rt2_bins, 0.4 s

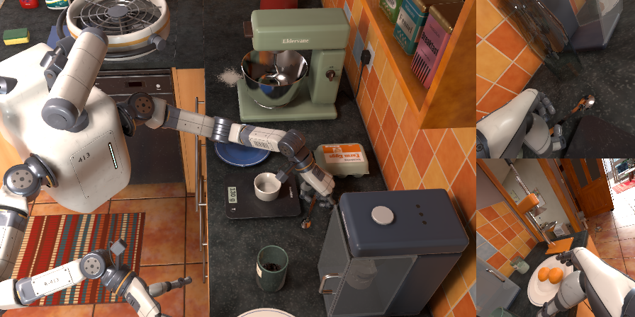R 564 -111 152, 57 74 -37, 79 -61 -1, 96, tips 15 -12 123, 21 106 124, 4 106 125, -13 107 122, -28 104 102. L 564 395 7, -1 0 -100, -97 -23 1, 13, tips 18 -28 106, 17 -67 108, 6 -44 75, -10 -40 66, -21 -39 59. Camera 921 -368 1112, -44 50 -75, 75 66 1

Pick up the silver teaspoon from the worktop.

0 128 128 128 128 128 128 0 128 128 128 128 128 128 128 128 128 128 128 128 128 128 128 128 128 119 128 128 128 222 128 128 128 128 128 128 128 128 128 128 128 128 128 128 128
